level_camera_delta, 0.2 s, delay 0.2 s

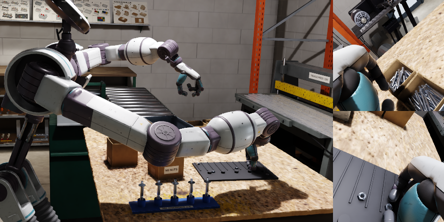R 370 605 1720, 0 100 -3, 4 3 100, 8, tips 24 38 133, 26 79 136, 9 54 93. L 130 393 2149, 0 100 0, -100 0 0, 8, tips 24 -38 133, 26 -79 136, 9 -54 93. Base. Camera 615, 1 21 98, 100 -4 0

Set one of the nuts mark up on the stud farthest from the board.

R500502500500500500492t500505500i501492500m500500500 L500500500500500500499t500500500i500500500m500500500 B500500500
